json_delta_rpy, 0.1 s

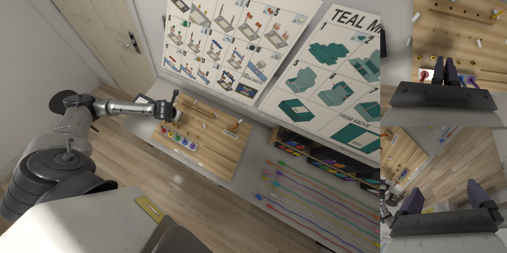R 300 -330 596, 0 0 -100, -39 -92 0, 94. L 414 285 182, 42 6 -91, 14 -99 0, 6. Base. Head 37 69. Camera 205 34 813, 29 22 -93, 60 -80 0

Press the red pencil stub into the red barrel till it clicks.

{"left": {"position": {"x": -21.4, "y": 10.1, "z": 6.9}, "grip": 0.00}}
